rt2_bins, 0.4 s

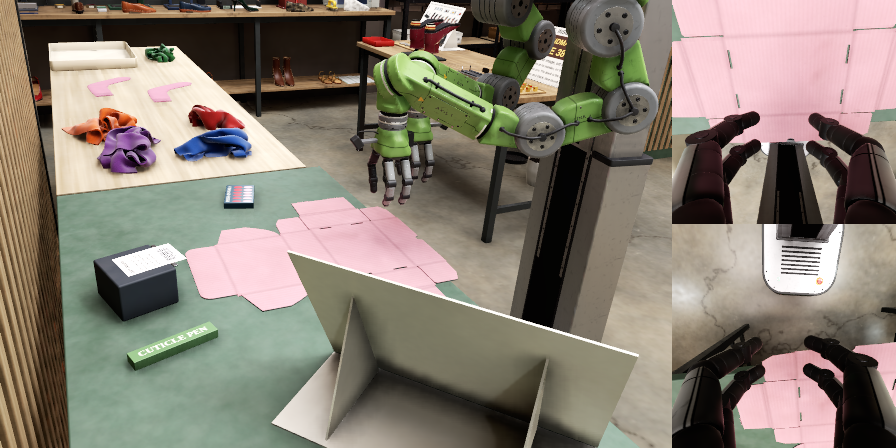R 321 -91 108, -2 1 -100, -7 100 1, 46, tips 18 -31 146, 18 30 146, -18 30 146, -18 -31 146. L 445 81 136, -1 -1 -100, 8 -100 1, 54, tips 18 35 146, 18 -35 146, -18 -35 146, -18 35 146. Base. Camera 864 1221 637, -23 -87 -43, -97 24 4

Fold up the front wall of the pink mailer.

0 127 128 128 128 128 128 160 128 128 128 128 128 128 128 128 128 128 128 128 127 128 128 128 128 128 146 128 128 128 128 128 128 128 128 128 128 128 128 152 122 127
